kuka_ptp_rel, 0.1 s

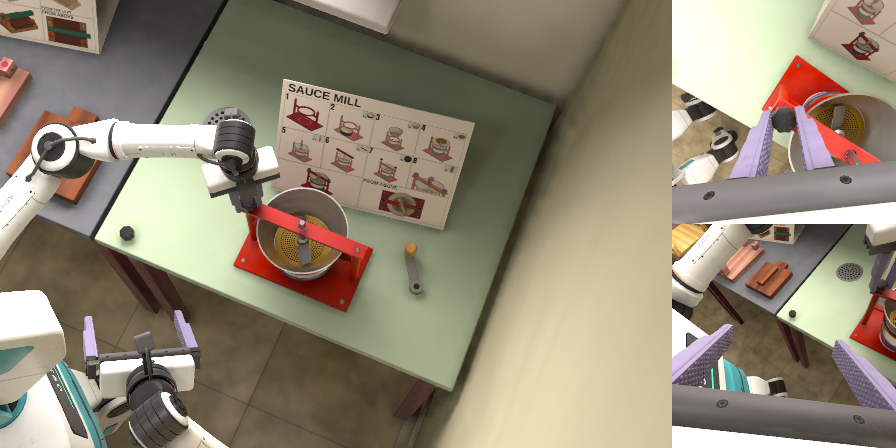R joints 88 22 -25 116 -72 101 41, 306 -5 395, 7 74 -67, 89 -35 -30, 128. L joints 110 19 -98 54 -74 100 114, 583 163 207, 0 0 -100, 98 -21 0, 29. Torso joints 304. Base. Camera 400 -413 1651, 20 29 -94, 86 -51 2

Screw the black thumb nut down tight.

L: PTP_REL {A1 -0.36, A2 0.06, A3 0.80, A4 0.03, A5 -0.66, A6 0.32, A7 -11.62}
L: GRIP(24.6)
